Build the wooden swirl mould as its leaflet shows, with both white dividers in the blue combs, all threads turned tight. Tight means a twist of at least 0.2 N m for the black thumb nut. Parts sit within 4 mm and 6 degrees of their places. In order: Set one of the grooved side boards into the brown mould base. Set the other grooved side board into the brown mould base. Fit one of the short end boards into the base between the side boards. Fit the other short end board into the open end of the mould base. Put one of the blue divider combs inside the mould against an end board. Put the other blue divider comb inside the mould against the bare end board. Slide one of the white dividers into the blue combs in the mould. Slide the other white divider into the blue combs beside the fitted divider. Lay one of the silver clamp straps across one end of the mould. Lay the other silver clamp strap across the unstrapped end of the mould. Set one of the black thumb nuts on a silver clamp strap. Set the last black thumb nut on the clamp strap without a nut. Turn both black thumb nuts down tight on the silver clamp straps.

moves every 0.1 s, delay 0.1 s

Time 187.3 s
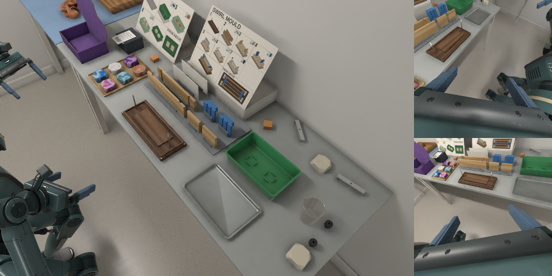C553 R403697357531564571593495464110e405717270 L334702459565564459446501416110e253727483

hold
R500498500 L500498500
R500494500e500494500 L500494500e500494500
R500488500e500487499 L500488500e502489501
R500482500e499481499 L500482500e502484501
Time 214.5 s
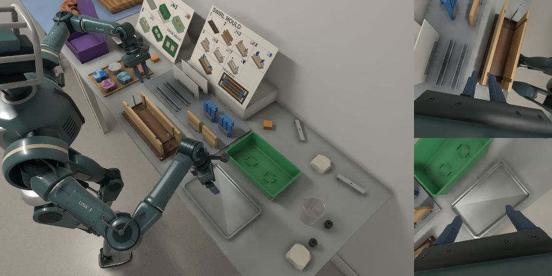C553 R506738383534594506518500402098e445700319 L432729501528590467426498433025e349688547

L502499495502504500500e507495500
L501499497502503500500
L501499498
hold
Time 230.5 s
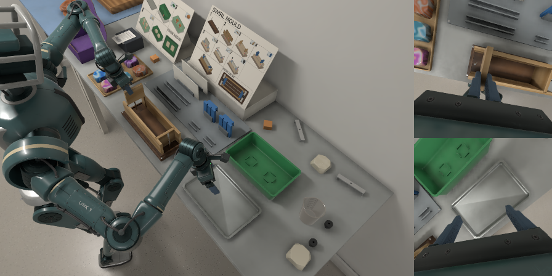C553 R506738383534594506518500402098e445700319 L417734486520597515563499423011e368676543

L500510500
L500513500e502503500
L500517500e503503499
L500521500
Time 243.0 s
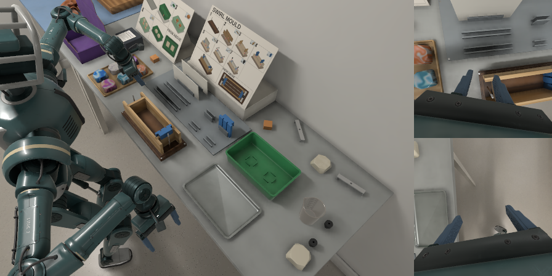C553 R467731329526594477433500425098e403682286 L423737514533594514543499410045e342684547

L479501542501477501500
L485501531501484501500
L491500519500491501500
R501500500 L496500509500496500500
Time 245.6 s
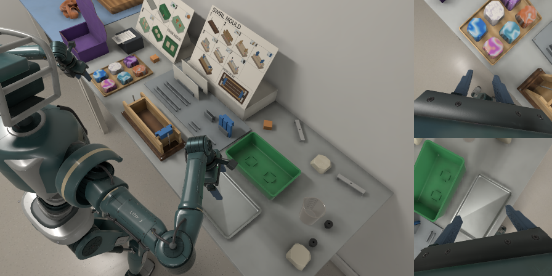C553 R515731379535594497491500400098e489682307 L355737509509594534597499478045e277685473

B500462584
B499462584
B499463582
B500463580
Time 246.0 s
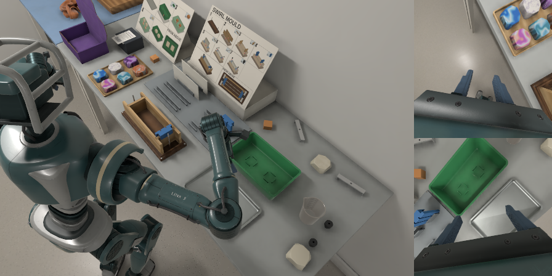C553 R523731406534594506517500401098e517682329 L336737491500594535600499503045e270685436

B500465577
B500466574
B499468569
B499470565
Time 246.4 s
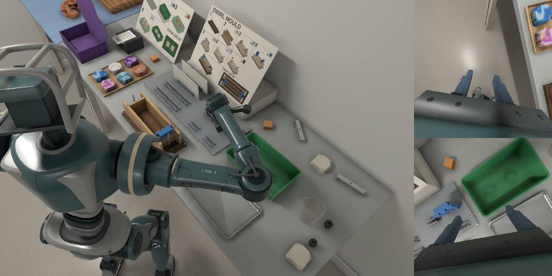C553 R525731431532594513538500408098e536682354 L323737472492594534597499525045e271685404

B499473560
B499476554
B499479547
B499481540
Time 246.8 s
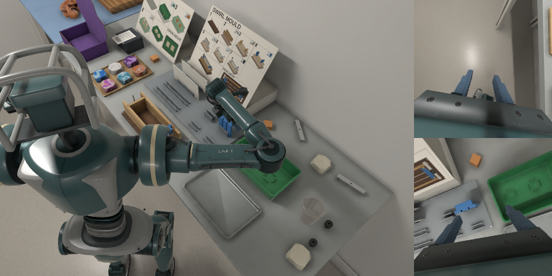C553 R523731449529594518553500415098e546682375 L317737456487594532591499541045e277685381

B499484533
B499488526
B500492519
B500495511
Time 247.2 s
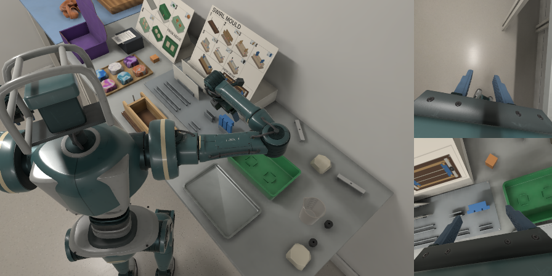C553 R521731458528594521560500420098e550682386 L315737448484594531588499548045e281685370

hold
hold
hold
hold
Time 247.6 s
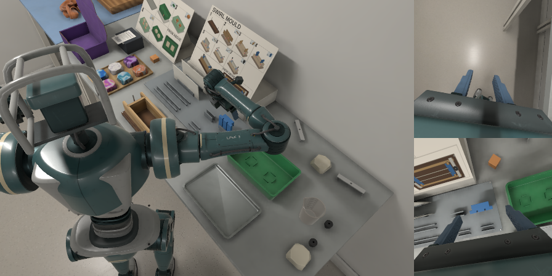C553 R521731458528594521560500420098e550682387 L315737448484594531587499549045e282685369

hold
R500506501
R499512503500499500500
R499522505
R499527507500499500500
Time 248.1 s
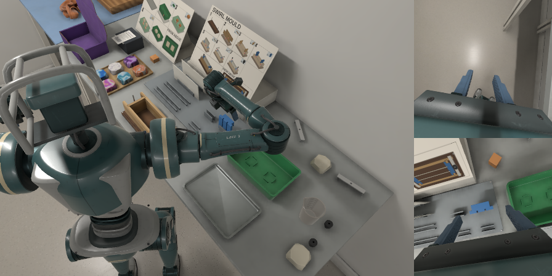C553 R521734459527594521561500421098e550683388 L315737448484594531587499549045e282685369

R499524506500499500500
R500516504500499500500
R500508501
hold
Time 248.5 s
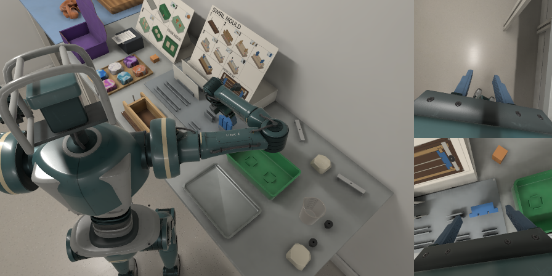C553 R520743462527594521562500421098e550684390 L315737448484594531587499549045e282685369

hold
hold
R499504500
R498508500
R498514500500500501500
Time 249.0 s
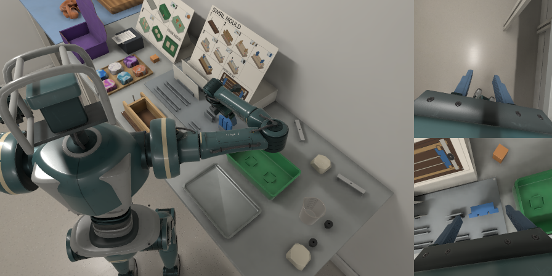C553 R520745462527594522562500421098e550684391 L315737448484594531587499549045e282685369

R498518500
R499516500
R500511500
hold
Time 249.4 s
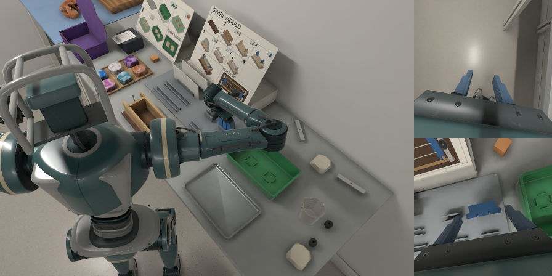C553 R519751462526594522562501421098e550685392 L315737448484594531587499549045e282685369

R500502500
hold
hold
R500500500500499500460
R500500500500499500460
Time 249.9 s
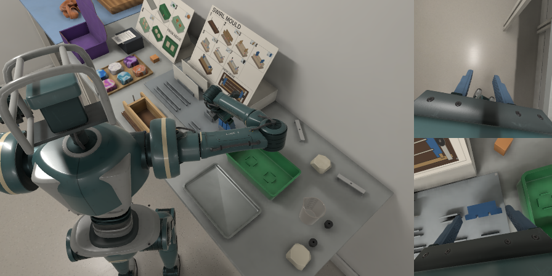C553 R519752462526594522562501421097e550686392 L315737448484594531587499549045e282685369

R500500500500500500460
R500500500500500500460
R500500500500500500490
R500500500501500500490
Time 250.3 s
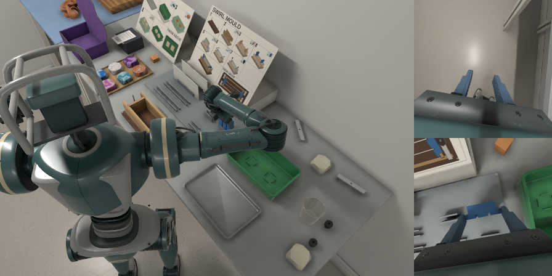C553 R519752462526594522562501422078e550685392 L315737448484594531587499549045e282685369

R500499500500500500490
R500493500500500500500
R500485500
R499474500
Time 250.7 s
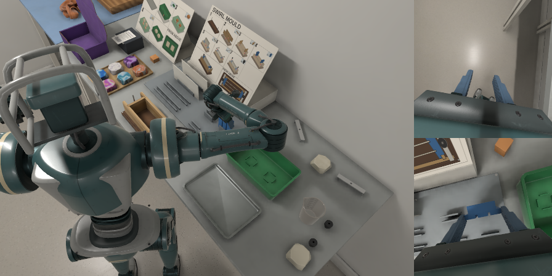C553 R519749462526594522562501422078e550685391 L315737448484594531587499549045e282685369

R496464501500498500500
R482463505500492500500
R466468509500486500500
R454478513500481500500
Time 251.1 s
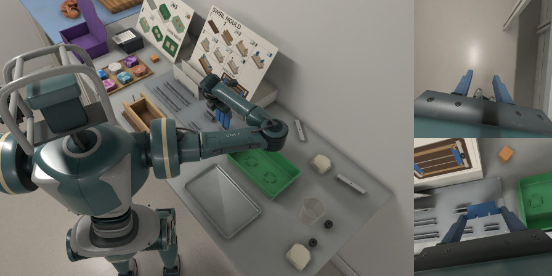C553 R512735463524594525571501429078e549686395 L315737448484594531587499549045e282685369

R449487515500477500500
R447492515500475500500
R446493514500475500500e484512541
R446492514501475501500e480510540
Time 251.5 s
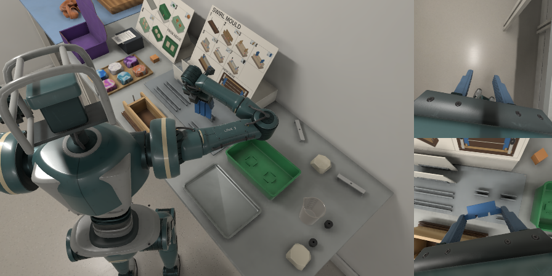C553 R490730469514594532591500459078e543693412 L315737448484594531587499549045e282685369

R446491514501475501500e476510540
R446492513500474501500e473510539
R446492513500474500500e471508538
R445492513500474500500e470503536
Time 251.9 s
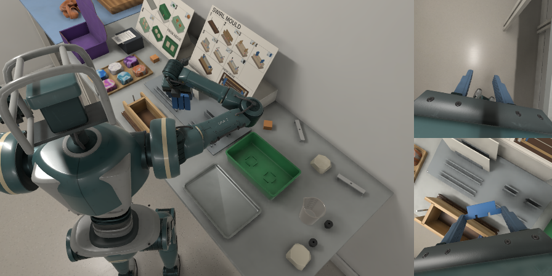C553 R467726475501594535600500496078e532697429 L315737448484594531587499549045e282685369

R446492513501474501500e469502532
R446491513501475501500
R447491512500475500500
R447492512500476500500
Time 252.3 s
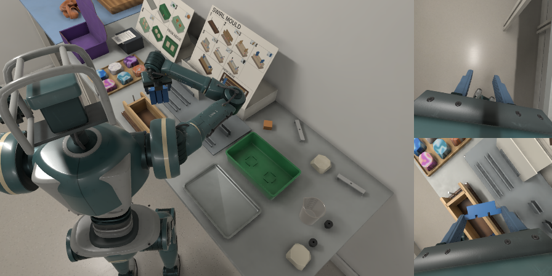C553 R443722481488594533594500534078e517697443 L315737448484594531587499549045e282685369

R448494512501477501500
R454504510501480501500
R464514508501484500500
R480517505500491500500
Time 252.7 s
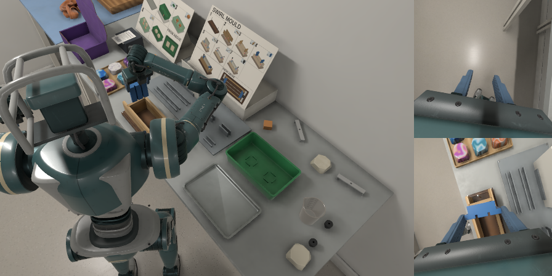C553 R424724485479594528580499560078e503698451 L315737448484594531587499549045e282685369

R493515501500497501500
R499509500
hold
hold
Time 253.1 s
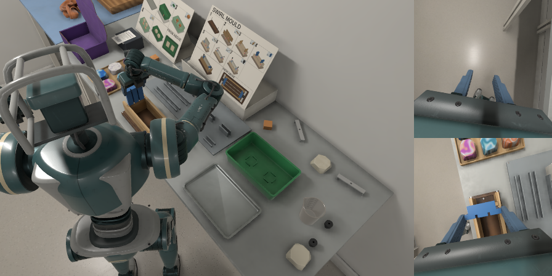C553 R422728486478593528578500563078e502700451 L315737448484594531587499549045e282685369

hold
R502502500500500499500
R504505501
R503507501499500499500
R501508500
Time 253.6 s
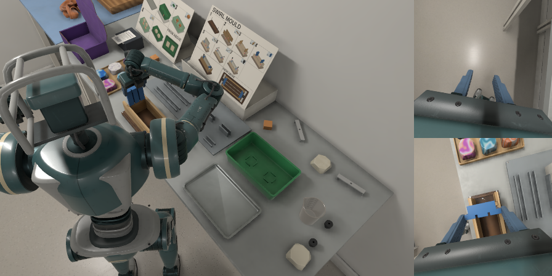C553 R423729486479594528578499563078e503701450 L315737448484594531587499549045e282685369

R500511500
R500513500
R500517501
R500520501
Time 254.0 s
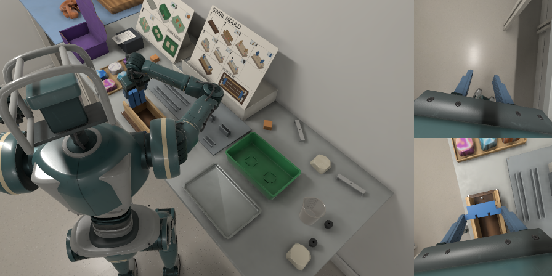C553 R423734486479594527578500563078e503704450 L315737448484594531587499549045e282685369

R500522501
R500521501
R499518500
R500513500
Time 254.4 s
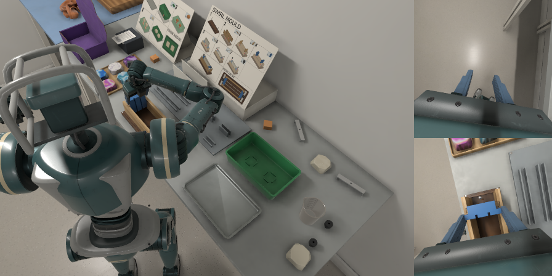C553 R423744487479594527578500562078e503708448 L315737448484594531587499549045e282685369

R500509500
R500507500
hold
hold
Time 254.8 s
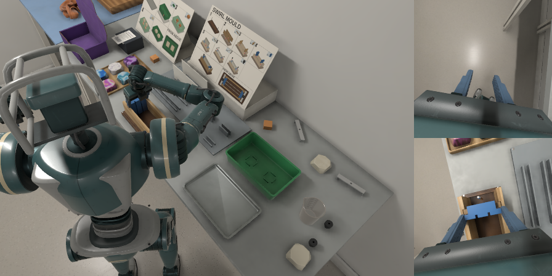C553 R422747487479594527578499562078e503709448 L315737448484594531587499549045e282685369

hold
R500502500500501500514
hold
R500500500499500500500
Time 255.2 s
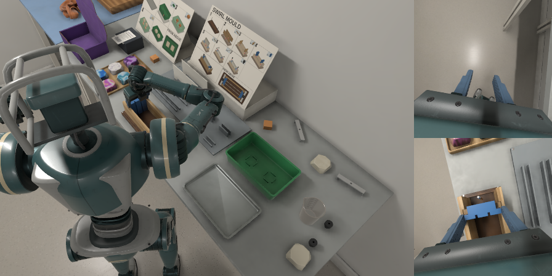C553 R423748487479594528579499562088e503709448 L315737448484594531587499549045e282685369

hold
R500496500
R500491500
R503481503
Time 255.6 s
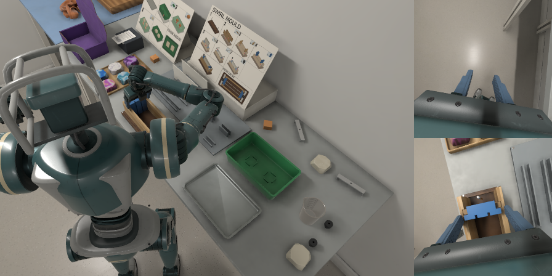C553 R423747487479594527578500562092e503708448 L315737448484594531587499549045e282685369

R508470507501500500500
R519470516501500500460
R530480526500500500460
R538491533500500500460
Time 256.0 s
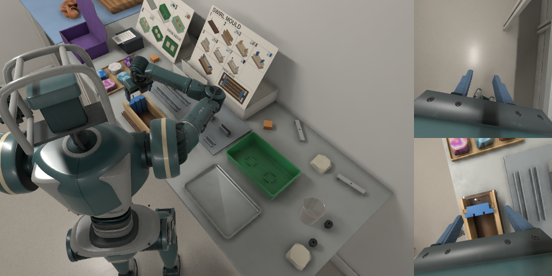C553 R428735492479594528578499562086e507703448 L315737448484594531587499549045e282685369

R540496535501500501460
R541498535501500501460
R541498535501500500462
R541498535
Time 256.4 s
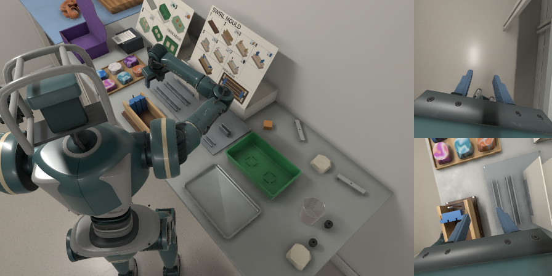C553 R445733507478593528578500562050e513701445 L315737448484594531587499549045e282685369

R540498535501500500500
R541498535
R540498534
R536504531
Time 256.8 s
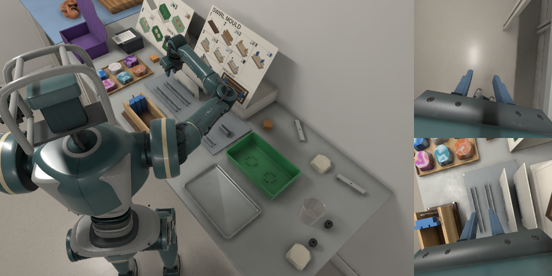C553 R463732522478593529578500562026e514699445 L315737448484594531587499549045e282685369

R530515526501500500500
R520520517
R509519508
R502513502500500500500
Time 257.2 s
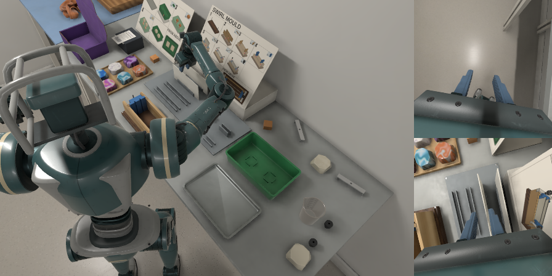C553 R474738532477593530578500562026e512700446 L315737448484594531587499549045e282685369

hold
hold
hold
R500505500
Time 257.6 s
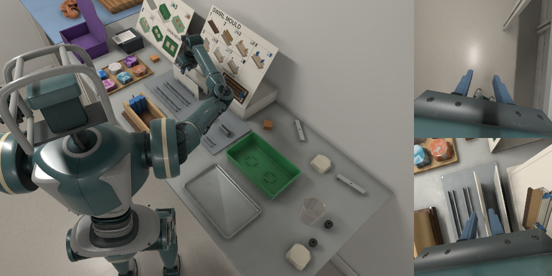C553 R474740532477593529578500562026e512701446 L315737448484594531587499549045e282685369

R499511500
R499517500
R499520500501500500500
R500518501
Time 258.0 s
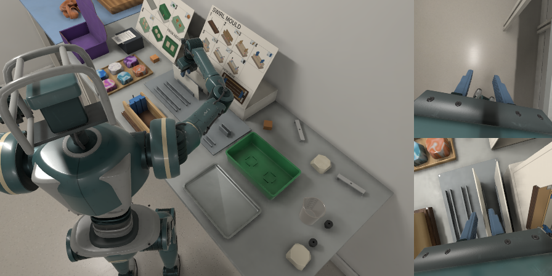C553 R474746532477593530578499562026e511703445 L315737448484594531587499549045e282685369

R500513500
R500507500
hold
hold
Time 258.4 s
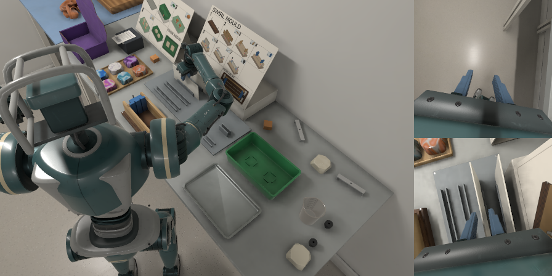C553 R474750532477592530578499562026e511705445 L315737448484594531587499549045e282685369

hold
R499500500500500500474
hold
hold
hold
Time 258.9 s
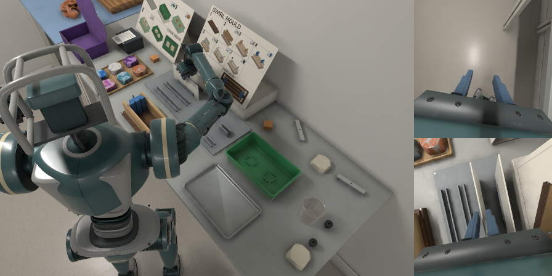C553 R474750532477592530578499562006e511705445 L315737448484594531587499549045e282685369

hold
hold
R500496500
R500490500
